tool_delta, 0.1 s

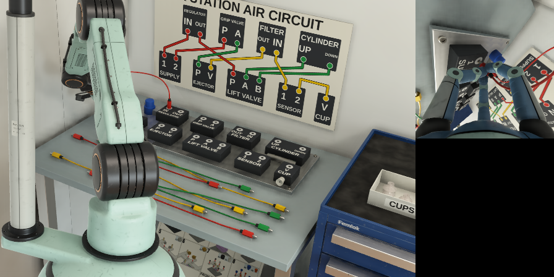R -215 861 1706, 48 68 55, 40 -73 55, 1, tips 0 -3 140, 11 3 144, -11 3 144. Base. Camera 934, 3 49 87, 100 -6 0

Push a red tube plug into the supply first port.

R500498501500500500511t500511492i475488481m525489481 B500500500
